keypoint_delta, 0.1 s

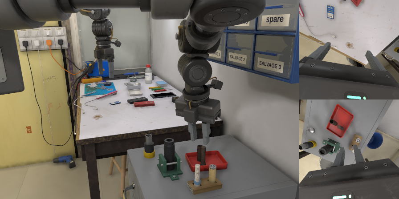R 132 313 643, 13 98 17, 78 0 -62, 28. L -213 222 1170, 0 100 0, 55 0 -83, 110. Base. Camera 460, -1 29 96, 100 3 0

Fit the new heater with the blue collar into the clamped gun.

R489524478507500500501500493 L500500500 B500500500
